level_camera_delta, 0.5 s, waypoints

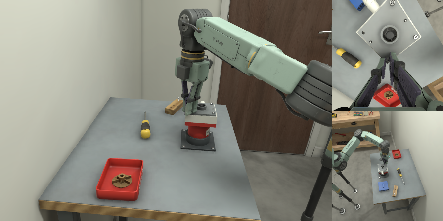R 80 335 731, 0 100 0, 70 0 -71, 8. Base. Camera 473, 2 43 90, 100 -4 0

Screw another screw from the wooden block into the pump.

R499501507500639500498 B500500500
